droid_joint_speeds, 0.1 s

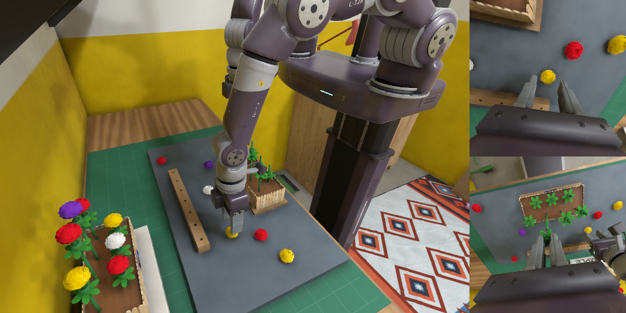R joints -28 19 29 109 0 22 28, 356 -34 253, 1 1 -100, 1 100 1, 14. L joints -7 55 34 73 0 19 6, 465 143 72, -1 0 -100, 2 100 0, 43. Torso joints 883. Base. Camera 643 526 564, -36 -74 -57, -90 44 0

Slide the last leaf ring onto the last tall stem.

[-0.06, 0.06, 0.09, 0.02, 0.00, -0.17, 0.06, 1.00, 0.03, 0.16, -0.01, -0.11, 0.00, -0.04, -0.03, 0.54, -0.001, 0.000, 0.000, 0.00]
